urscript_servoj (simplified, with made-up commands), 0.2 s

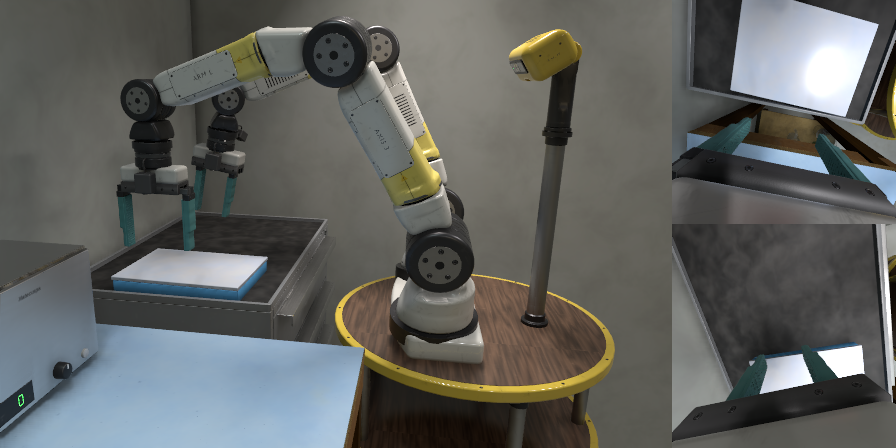R joints -8 19 9 98 -17 57 -65, 606 -72 133, 18 0 -98, -98 2 -18, 60. L joints 1 22 1 88 -10 70 -88, 607 199 131, 0 0 -100, -100 3 0, 110. Camera 134 1122 435, 14 -96 -26, -99 -15 2
right: servoj([-0.1331, 0.3277, 0.1528, 1.7045, -0.3049, 0.9969, -1.1347])
right: rq_move(116)
left: servoj([0.0172, 0.3872, 0.0182, 1.5429, -0.1777, 1.2150, -1.5347])
left: rq_move(1)

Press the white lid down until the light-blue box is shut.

right: servoj([-0.1276, 0.3078, 0.1581, 1.6565, -0.2918, 1.0634, -1.1574])
left: servoj([0.0206, 0.3756, 0.0205, 1.4855, -0.1748, 1.2850, -1.5483])
